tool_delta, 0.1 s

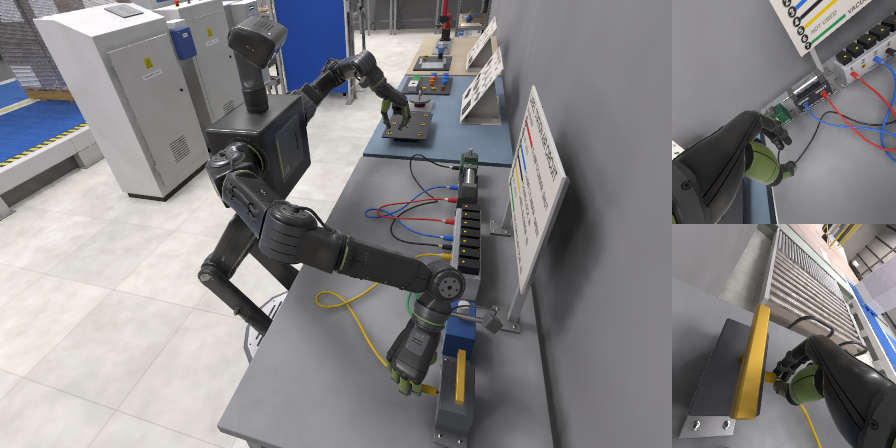R 104 693 362, -1 100 1, -60 0 -80, 2, tips 14 35 124, 24 52 126, 6 52 126, -10 40 66, -21 39 59. L 163 500 1175, 0 100 0, -97 -1 24, 24, tips 14 -27 124, 24 -67 125, 6 -67 126, -10 -40 66, -21 -40 59. Base. Camera 749, -5 61 79, 100 8 0

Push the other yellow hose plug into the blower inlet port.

R511495499503500500498t508546473i493477488m497477484r500500497l501500497 L500501500500500500499t500500500m500500500r500500499l500500499 B500500500
